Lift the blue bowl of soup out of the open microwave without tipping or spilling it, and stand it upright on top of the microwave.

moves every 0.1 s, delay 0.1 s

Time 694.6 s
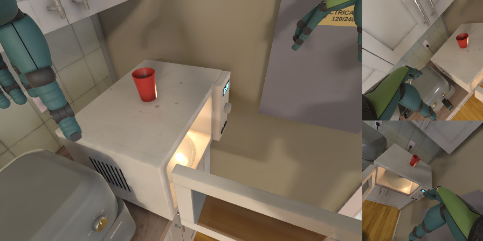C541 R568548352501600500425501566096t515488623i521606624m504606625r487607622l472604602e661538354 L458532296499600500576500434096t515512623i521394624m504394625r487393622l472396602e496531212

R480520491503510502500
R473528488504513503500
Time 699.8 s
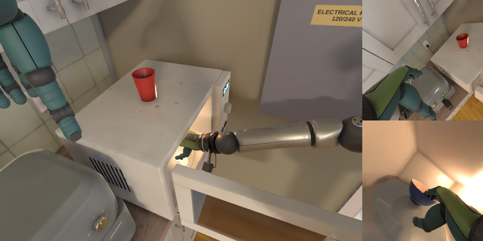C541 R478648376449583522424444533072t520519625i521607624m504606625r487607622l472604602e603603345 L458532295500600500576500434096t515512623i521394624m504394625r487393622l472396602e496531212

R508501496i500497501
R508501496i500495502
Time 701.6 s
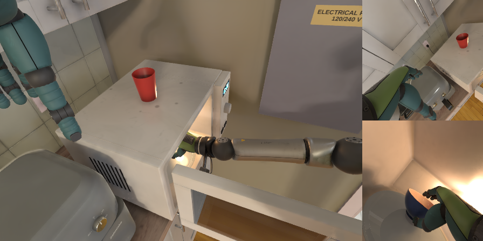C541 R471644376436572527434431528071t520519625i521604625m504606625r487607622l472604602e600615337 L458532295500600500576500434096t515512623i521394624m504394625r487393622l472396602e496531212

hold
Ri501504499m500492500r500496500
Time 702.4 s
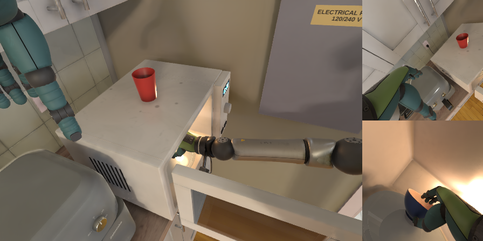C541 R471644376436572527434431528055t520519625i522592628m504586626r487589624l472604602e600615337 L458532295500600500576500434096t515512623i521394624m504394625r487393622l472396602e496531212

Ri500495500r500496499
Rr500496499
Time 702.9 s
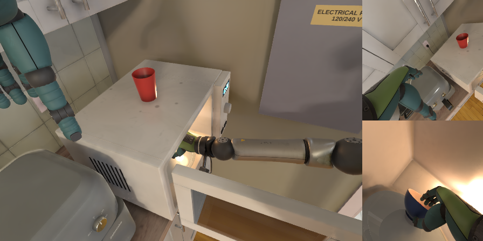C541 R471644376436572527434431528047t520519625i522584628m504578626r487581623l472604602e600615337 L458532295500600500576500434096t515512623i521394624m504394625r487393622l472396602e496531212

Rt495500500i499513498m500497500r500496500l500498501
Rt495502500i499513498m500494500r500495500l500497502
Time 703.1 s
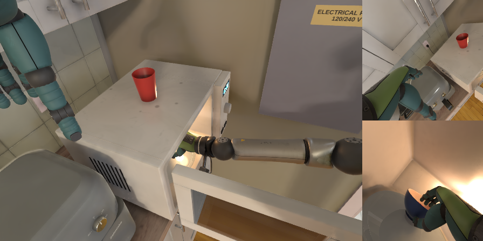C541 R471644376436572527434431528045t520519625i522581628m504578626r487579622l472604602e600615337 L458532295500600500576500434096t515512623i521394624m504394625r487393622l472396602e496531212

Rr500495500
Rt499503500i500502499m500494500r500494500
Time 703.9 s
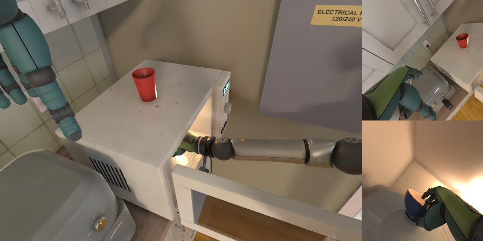C541 R471644376436572527434431528039t515523625i521590626m504564626r487565622l472598606e600615337 L458532296500600500576500434096t515512623i521394624m504394625r487393622l472396602e496531212

Ri500496500m500494500r500494500l500496502
Ri500496500m500494500r500494500l500496502
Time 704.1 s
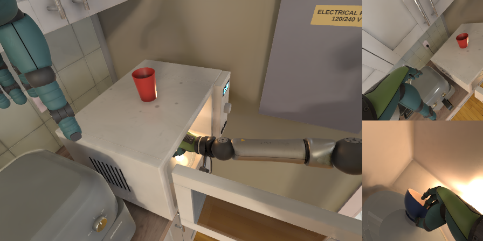C541 R471644376436572527434431528038t515521625i521588626m504560626r487562622l472596606e600615337 L458532295500600500576500434096t515512623i521394624m504394625r487393622l472396602e496531212

Ri500496500m500494500r500494500l500496502
Ri500496500m500494500r500494499l501495501
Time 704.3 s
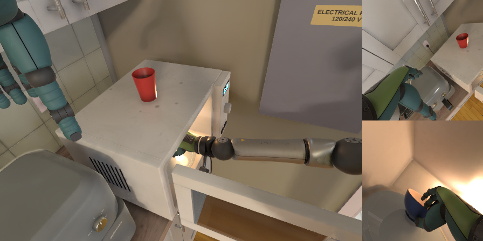C541 R471644376436572527434431528035t515521625i521586626m504557626r487558622l472594608e600615337 L458532295500600500576500434096t515512623i521394624m504394625r487393622l472396602e496531212

Ri500496500r500495499l501495501
Ri500495500l500494500
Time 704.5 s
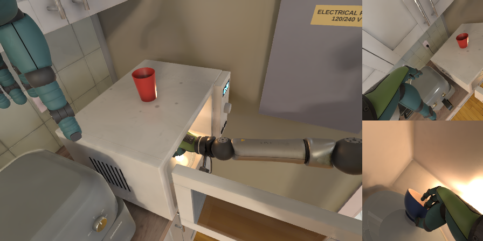C541 R471644376436572527434431528032t515521625i521583626m504553626r487554622l472590609e600615337 L458532295500600500576500434096t515512623i521394624m504394625r487393622l472396602e496531212

Ri500495500r500498500l500494500
Ri500495500l500495500
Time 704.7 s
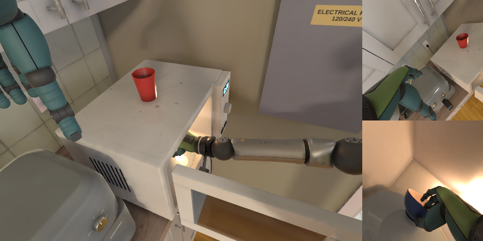C541 R471644376436572527434431528030t515521625i521581626m504551626r487552621l472587609e600615337 L458532295500600500576500434096t515512623i521394624m504394625r487393622l472396602e496531212

Ri500495500l500494500
Ri500494500l500494500
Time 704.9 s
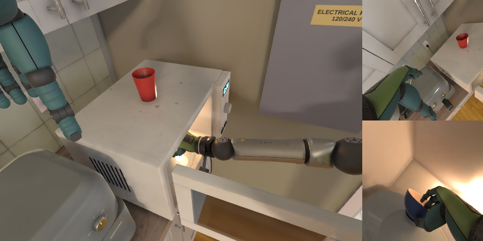C541 R471644376436572527434431528028t515521625i521577626m504551626r487551621l472583609e600615337 L458532295500600500576500434096t515512623i521394624m504394625r487393622l472396602e496531212

Ri500494500l500495500
Ri500494500l500494500
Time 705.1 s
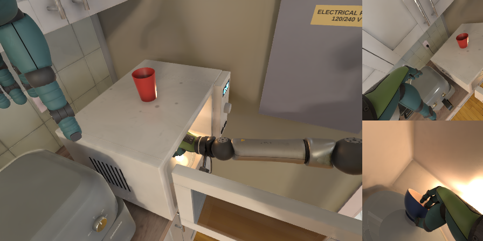C541 R471644376436572527434431528027t515521625i521574626m504551626r487551621l472579609e600615337 L458532295500600500576500434096t515512623i521394624m504394625r487393622l472396602e496531212

Ri500494500l500494500
Ri500494500l500495500
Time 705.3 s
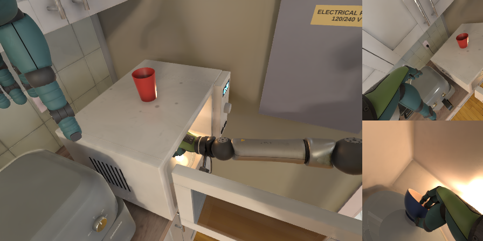C541 R471644376436572527434431528025t515521625i521570626m504551626r487551621l472576609e600615337 L458532295500600500576500434096t515512623i521394624m504394625r487393622l472396602e496531212

Ri500494500l500495500
Ri500494500l500495500
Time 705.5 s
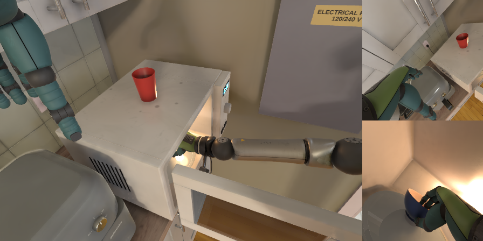C541 R471644376436572527434431528023t515521625i521567626m504551626r487551621l472572609e600615337 L458532295500600500576500434096t515512623i521394624m504394625r487393622l472396602e496531212

Ri500494500l500495500
Ri500494500l500495500
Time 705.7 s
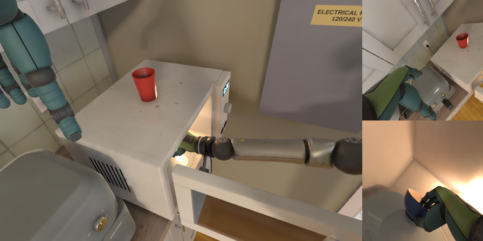C541 R471644376436572527434431528021t515521625i521563626m504551626r487551621l472569609e600615337 L458532295500600500576500434096t515512623i521394624m504394625r487393622l472396602e496531212

Ri500494500l501495500
Ri500493500l501495500
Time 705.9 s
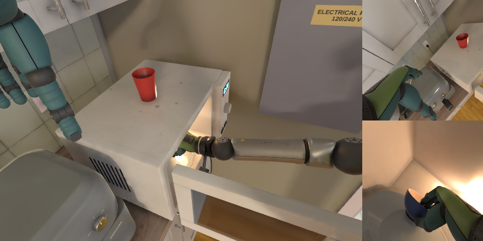C541 R471644376436572527434431528019t515521625i521559626m504551626r487551621l472566609e600615337 L458532295500600500576500434096t515512623i521394624m504394625r487393622l472396602e496531212

Ri500493500l500495500
Rt500509499i500497499m500499499l500493500
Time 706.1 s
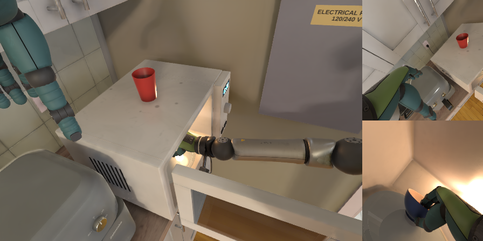C541 R471644376436572527434431528017t515521625i521556626m504551626r487551621l472563609e600615337 L458532295500600500576500434096t515512623i521394624m504394625r487393622l472396602e496531212

Rt501520496i500493496m500496497l500491500
Rt500509500i500498499m500500499l500497500
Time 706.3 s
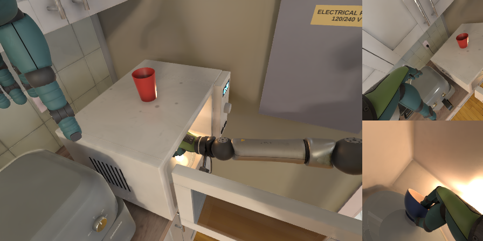C541 R471644376436572527434431528014t515522625i521553626m504551626r487551621l472559609e600615337 L458532295500600500576500434096t515512623i521394624m504394625r487393622l472396602e496531212

Rt501512497i500493497m500498499r500496500l501499500
Rt501521493i499488496m500496499l501497499
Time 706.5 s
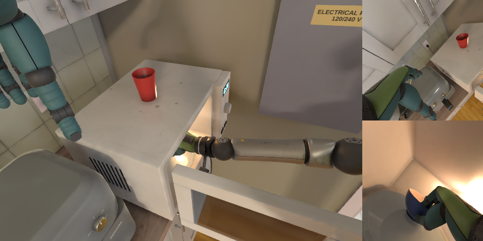C541 R471644376436572527434431528005t516528624i521548624m504548624r487551621l472556610e600615337 L458532296500600500576500434096t515512623i521394624m504394625r487393622l472396602e496531212

Rt503532487i498482493m501492497
Rt502524492i498488495m500496498l500498499
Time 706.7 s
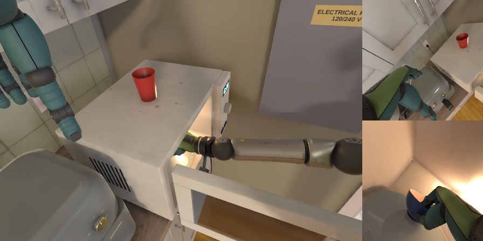C541 R471644376436572527434431528004t516528624i521548625m504548624r487548622l473556609e600615337 L458532296500600500576500434096t515512623i521394624m504394625r487393622l472396602e496531212

Rt502525491i498487494
Rt502524492i499490496
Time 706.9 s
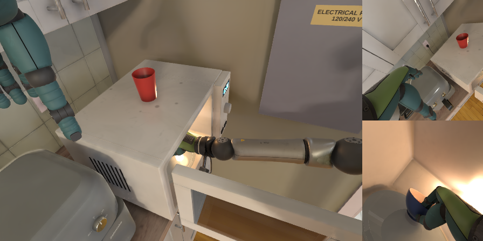C541 R471644376437572527433431529002t515528624i521546624m505544622r487547621l473555609e600614337 L458532296500600500576500434096t515512623i521394624m504394625r487393622l472396602e496531212

Rt502522492i500491496l500499500
Ri501490496
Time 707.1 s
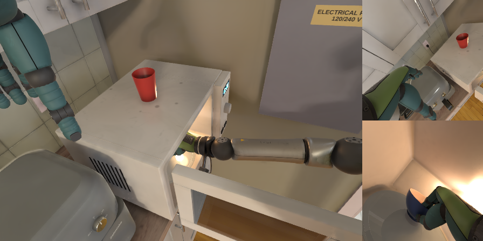C541 R471644376437573527433431529002t515529624i519547624m504544622r487547621l472555609e599614337 L458532296500600500576500434096t515512623i521394624m504394625r487393622l472396602e496531212

Rt502526491i498487495
R500498499t502524492i499489495
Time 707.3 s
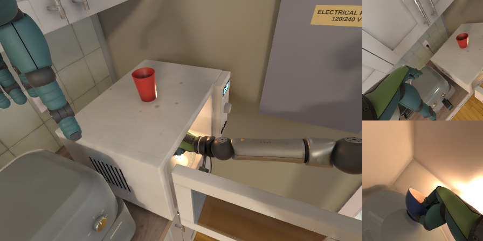C541 R471644376437573527433431529003t515528624i521547625m504544622r487547621l472556609e599614337 L458532296500600500576500434096t515512623i521394624m504394625r487393622l472396602e496531212

R500497499t502523493i499491496
R501497499
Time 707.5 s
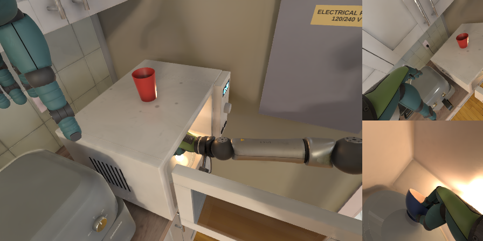C541 R471644376437573527433431529002t515528624i519546624m504544622r487547621l472556609e599614337 L458532296500600500576500434096t515512623i521394624m504394625r487393622l472396602e496531212

Rt502524492i498490496
Rt502522493
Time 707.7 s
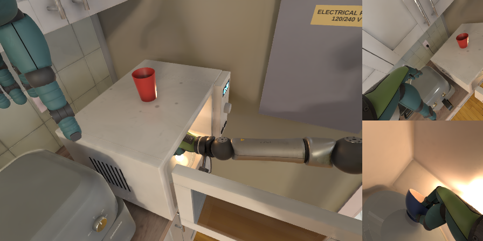C541 R471644376437573527433431529002t516528624i520547624m504544622r487547621l472556609e600614337 L458532296500600500576500434096t515512623i521394624m504394625r487393622l472396602e496531212

hold
Ri502488495
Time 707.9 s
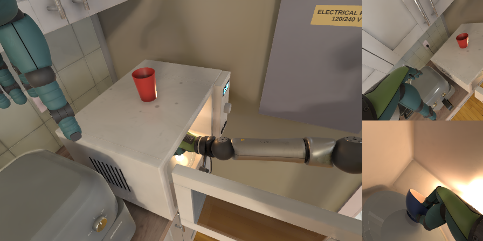C541 R471644376437573527433431529003t515528624i518548625m504544622r487547621l472555609e600614337 L458532296500600500576500434096t515512623i521394624m504394625r487393622l472396602e496531212

Rl499499500
Ri501489495
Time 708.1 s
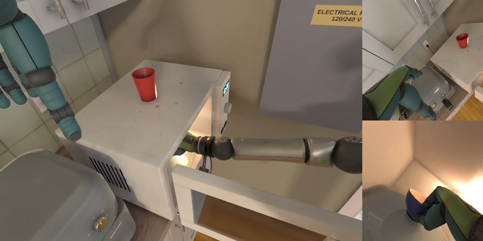C541 R471644376437573527433431529003t515528624i519547625m504544622r487547621l472555609e600614337 L458532296500600500576500434096t515512623i521394624m504394625r487393622l472396602e496531212

Rt501527491
Rt502531489i496490495m501499500l499497499
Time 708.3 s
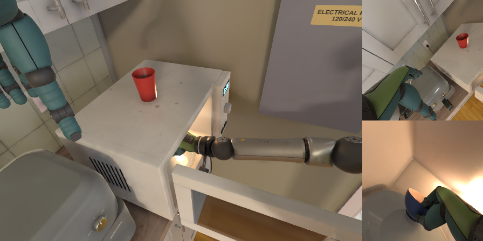C541 R471644376437573527433431529003t516527624i523546624m504544622r487547621l473556610e600614337 L458532296500600500576500434096t515512623i521394624m504394625r487393622l472396602e496531212

Rt503533487i497487494m501498499
Rt501522493i498491496m500499499l500498500
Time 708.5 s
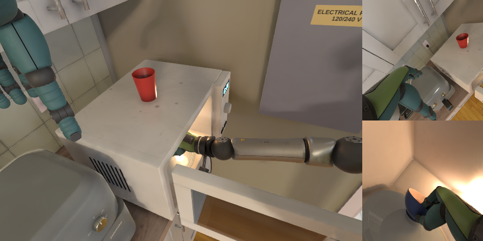C541 R471644376437573527433431529003t516527624i522546624m504544622r487547621l472556610e600614337 L458532296500600500576500434096t515512623i521394624m504394625r487393622l472396602e496531212

Rt500505499i499499499m499500500l500501500
Rt500499500i500502500m499501500r500501500
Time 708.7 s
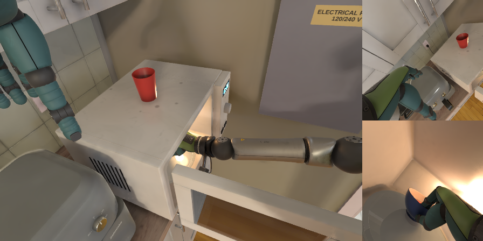C541 R471644376437573527433431529002t516527624i522545624m505543622r487547621l473555609e600614337 L458532296500600500576500434096t515512623i521394624m504394625r487393622l472396602e496531212

Rt500499500i501502501m500502501r500502500l500502500
Rt500500499i500503501m500503500r500503500l500502500
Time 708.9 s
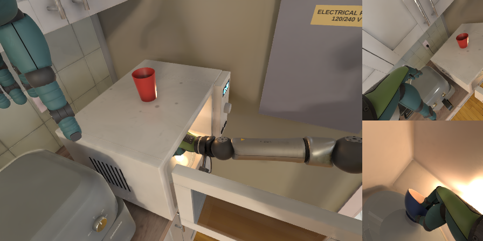C541 R471643376437573527433431529006t516524624i521546624m504543622r487547621l473556609e600614337 L458532296500600500576500434096t515512623i521394624m504394625r487393622l472396602e496531212

Rt500500499i500504501m500504500r500503500l500504500
Rt500497500i500509501m499511501r500510500l501506499
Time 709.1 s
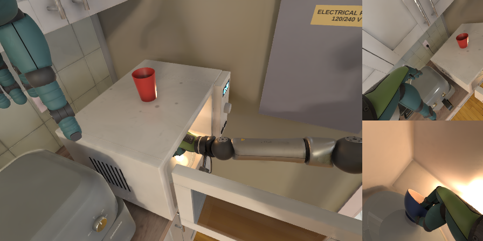C541 R471643376436572527434431528008t516523624i521547625m504545622r487548621l473557610e600614337 L458532296500600500576500434096t515512623i521394624m504394625r487393622l472396602e496531212

Rt500492500i501520501m499519502r500520500l500510500
Rt499492500i500519501m500516502r500518501l501508500
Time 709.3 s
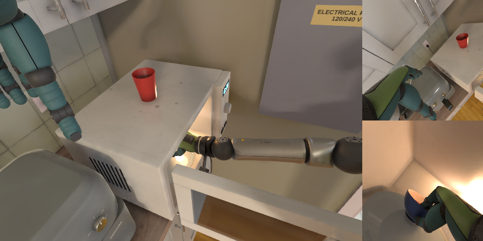C541 R471643376436572527434431528012t516522624i521549625m504549622r487552621l473560609e600614337 L458532296500600500576500434096t515512623i521394624m504394625r487393622l472396602e496531212

Rt499497500i500514500m500514502r500511500l499509500
Rt500503501i499506500m501507502r500504500
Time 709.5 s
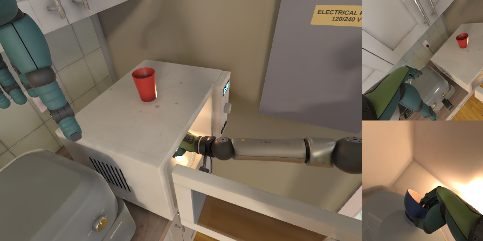C541 R471643376436572527434431528031t515516624i522563626m503562624r487566622l473566609e600614337 L458532296500600500576500434096t515512623i521394624m504394625r487393622l472396602e496531212

Rt500506500
Rt500506500
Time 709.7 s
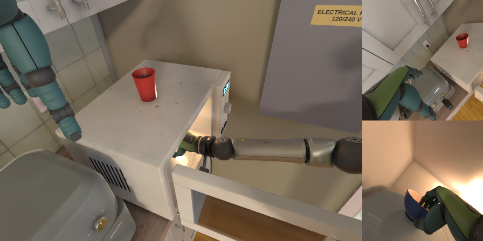C541 R471643376436572527434431528037t515516624i521568626m504568625r487569622l473571609e600614337 L458532296500600500576500434096t515512623i521394624m504394625r487393622l472396602e496531212

Rt500505500m500501500
Rt500504500
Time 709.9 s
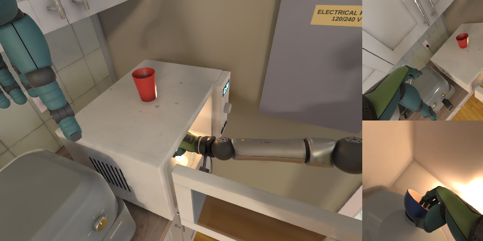C541 R471643376436572527434431528033t515520624i521569626m504569625r487570622l472572609e600614337 L458532296500600500576500434096t515512623i521394624m504394625r487393622l472396602e496531212

R500499500
R501498499t500503500
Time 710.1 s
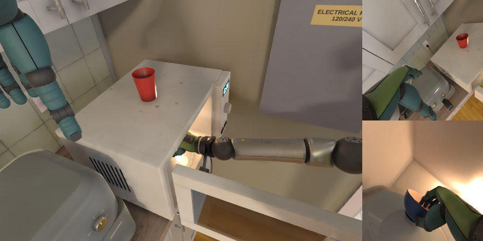C541 R471643376436572527434431528032t515522625i521569626m504569625r487570622l472572609e600614337 L458532296500600500576500434096t515512623i521394624m504394625r487393622l472396602e496531212

hold
R500498500t500504500
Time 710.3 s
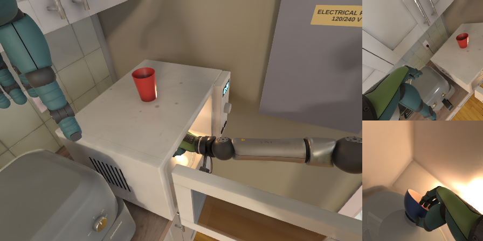C541 R471643375436572527434431528032t515522625i521569626m504569625r487570622l472572609e601614338 L458532296500600500576500434096t515512623i521394624m504394625r487393622l472396602e496531212

hold
Rt500504499
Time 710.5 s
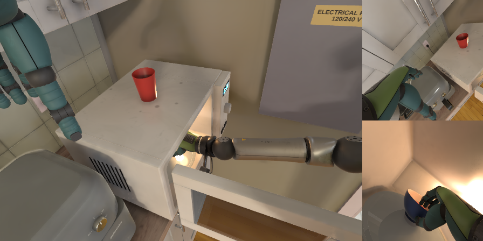C541 R471643376436572528434431528032t515522625i521569626m504569625r487570622l472572609e601614338 L458532296500600500576500434096t515512623i521394624m504394625r487393622l472396602e496531212

R500500500t499504499
Ri500495500m500496500r500496500l500496500
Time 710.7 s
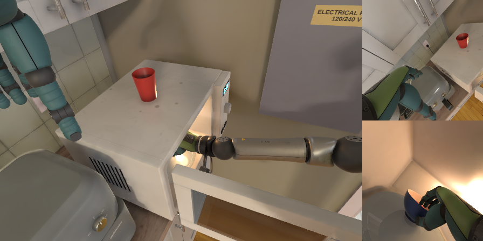C541 R471643376436572527434431528031t515523625i521569626m504569625r487570622l472572609e601614338 L458532296500600500576500434096t515512623i521394624m504394625r487393622l472396602e496531212

Rt500502500i500494500m500495500r500495500l500495500
Ri500493500m500495500r500495500l500495500
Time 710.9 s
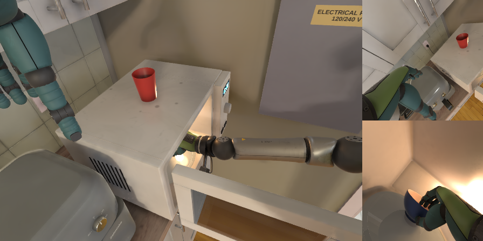C541 R471643376436572527434431528030t515523625i521568626m504569625r487569622l472571609e601614338 L458532296500600500576500434096t515512623i521394624m504394625r487393622l472396602e496531212

Ri500493500m500495500r500495500l500495500
Ri500493500m500495500r500495500l500495500
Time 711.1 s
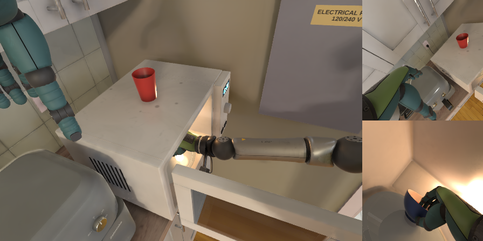C541 R471643376436572527434431528027t515522625i521563626m504565625r487565622l472567609e601614338 L458532296500600500576500434096t515512623i521394624m504394625r487393622l472396602e496531212

Ri500493499m500495500r500495500l500495500
Ri500493499m500495500r500495500l500495500
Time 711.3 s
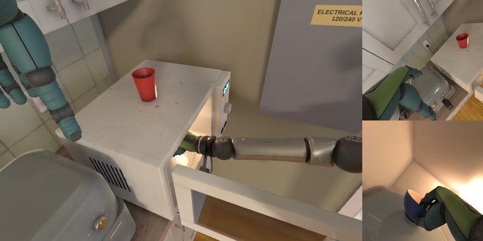C541 R471643376436572527434431528023t515522625i521559626m504562625r487562622l472564609e601614338 L458532296500600500576500434096t515512623i521394624m504394625r487393622l472396602e496531212

Ri500494500m500495500r500495500l500495500
Rm500495500r500495500l500495500
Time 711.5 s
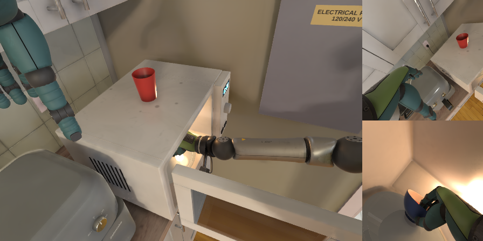C541 R471643376436572527434431528020t515522625i521555625m504559625r487559622l472561609e601614338 L458532296500600500576500434096t515512623i521394624m504394625r487393622l472396602e496531212

Ri500497500m500494500r500495500l500495500
Rm500494499r500495500l500495500
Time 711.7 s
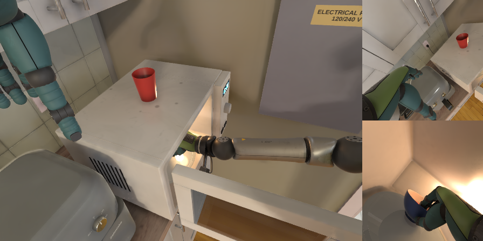C541 R471643376436572527434431528017t515522625i521552626m504556626r487556622l472558609e601614338 L458532296500600500576500434096t515512623i521394624m504394625r487393622l472396602e496531212

Rt500512498i500495498m500499499r500492500l501492500
Rt502525494i499489496m500498498l501498500
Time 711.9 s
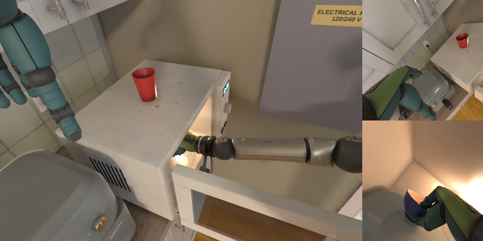C541 R471643376436572527434431528015t515522625i521551626m504552625r487553622l472556609e601614338 L458532296500600500576500434096t515512623i521394624m504394625r487393622l472396602e496531212

Rt503536488i499485493m500496497l501497499
Rt503535486i498485492l501496499
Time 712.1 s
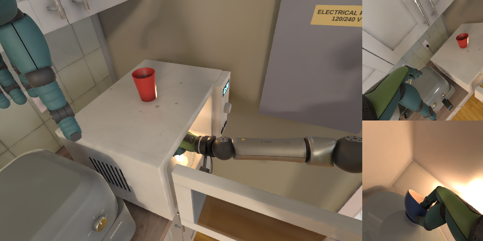C541 R471643375436572527434431528009t516526625i521547624m504552624r487548622l472553610e600614338 L458532295500600500576500434096t515512623i521394624m504394625r487393622l472396602e496531212

Rt503535486i499481491m501494498l500497499
hold
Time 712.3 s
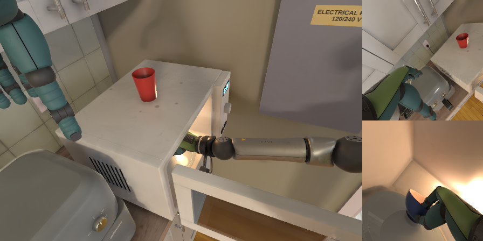C541 R471643376437572527434431528005t516527625i519547624m504548622r487547622l472553610e600614338 L458532296500600500576500434096t515512623i521394624m504394625r487393622l472396602e496531212

Rt501529490i498486494m500499500l500497499
Rt501525492i499488494m500502501
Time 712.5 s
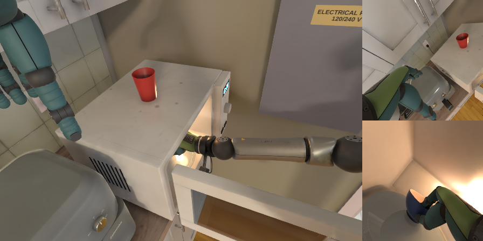C541 R471643376437572527433431529003t516528625i521547625m505545622r487547622l472553610e600614338 L458532296500600500576500434096t515512623i521394624m504394625r487393622l472396602e496531212

Rt501526492l500498499
Rt501527491l500498499
